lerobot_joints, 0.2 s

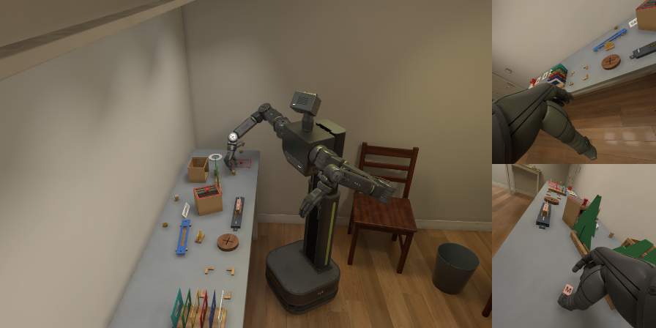R joints 80 103 -109 109 129 -42 -47, 333 -400 922, -17 30 -94, 86 51 1, 30, tips 13 10 104, 13 69 105, 6 37 62, -8 34 56, -18 33 51. L joints -65 59 94 137 89 -81 17, 302 420 1128, 0 0 -100, -100 0 0, 81, tips 13 10 103, 18 -89 104, 3 -90 105, -11 -90 102, -24 -88 86. Torso joints 765. Base. Camera 1054 1402 2079, -36 -79 -50, -91 42 -2
{"right_j1.pos": 80.4, "right_j2.pos": 102.9, "right_j3.pos": -109.3, "right_j4.pos": 108.9, "right_j5.pos": 129.3, "right_j6.pos": -41.5, "right_j7.pos": -46.9, "right_grip.pos": 38, "right_thumb_x.pos": 12.5, "right_thumb_y.pos": 9.8, "right_thumb_z.pos": 104.1, "right_index_x.pos": 12.8, "right_index_y.pos": 68.7, "right_index_z.pos": 105.4, "right_middle_x.pos": 5.7, "right_middle_y.pos": 36.8, "right_middle_z.pos": 61.9, "right_ring_x.pos": -8.1, "right_ring_y.pos": 33.7, "right_ring_z.pos": 55.5, "right_little_x.pos": -17.9, "right_little_y.pos": 33.1, "right_little_z.pos": 50.5, "left_j1.pos": -64.7, "left_j2.pos": 59.3, "left_j3.pos": 93.5, "left_j4.pos": 137.3, "left_j5.pos": 89.3, "left_j6.pos": -81.3, "left_j7.pos": 16.8, "left_grip.pos": 100, "left_thumb_x.pos": 12.7, "left_thumb_y.pos": 10.3, "left_thumb_z.pos": 103.3, "left_index_x.pos": 17.7, "left_index_y.pos": -89.0, "left_index_z.pos": 104.3, "left_middle_x.pos": 3.3, "left_middle_y.pos": -89.5, "left_middle_z.pos": 105.3, "left_ring_x.pos": -10.5, "left_ring_y.pos": -90.1, "left_ring_z.pos": 102.1, "left_little_x.pos": -23.7, "left_little_y.pos": -87.9, "left_little_z.pos": 85.7, "t1.pos": 764.7, "forward.pos": 0.0, "left.pos": 0.0, "turn_left.pos": 0.0}

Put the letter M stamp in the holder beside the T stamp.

{"right_j1.pos": 80.2, "right_j2.pos": 102.5, "right_j3.pos": -109.8, "right_j4.pos": 108.5, "right_j5.pos": 129.5, "right_j6.pos": -40.9, "right_j7.pos": -47.0, "right_grip.pos": 35, "right_thumb_x.pos": 12.6, "right_thumb_y.pos": 12.8, "right_thumb_z.pos": 104.1, "right_index_x.pos": 12.8, "right_index_y.pos": 65.7, "right_index_z.pos": 105.4, "right_middle_x.pos": 5.7, "right_middle_y.pos": 36.8, "right_middle_z.pos": 62.0, "right_ring_x.pos": -8.1, "right_ring_y.pos": 33.8, "right_ring_z.pos": 55.6, "right_little_x.pos": -17.3, "right_little_y.pos": 33.0, "right_little_z.pos": 50.3, "left_j1.pos": -64.7, "left_j2.pos": 59.3, "left_j3.pos": 93.5, "left_j4.pos": 137.2, "left_j5.pos": 89.3, "left_j6.pos": -81.3, "left_j7.pos": 16.8, "left_grip.pos": 100, "left_thumb_x.pos": 12.7, "left_thumb_y.pos": 10.3, "left_thumb_z.pos": 103.3, "left_index_x.pos": 17.7, "left_index_y.pos": -89.0, "left_index_z.pos": 104.3, "left_middle_x.pos": 3.3, "left_middle_y.pos": -89.5, "left_middle_z.pos": 105.2, "left_ring_x.pos": -10.5, "left_ring_y.pos": -90.1, "left_ring_z.pos": 102.1, "left_little_x.pos": -23.7, "left_little_y.pos": -87.9, "left_little_z.pos": 85.7, "t1.pos": 764.7, "forward.pos": 0.1, "left.pos": 0.0, "turn_left.pos": 0.0}
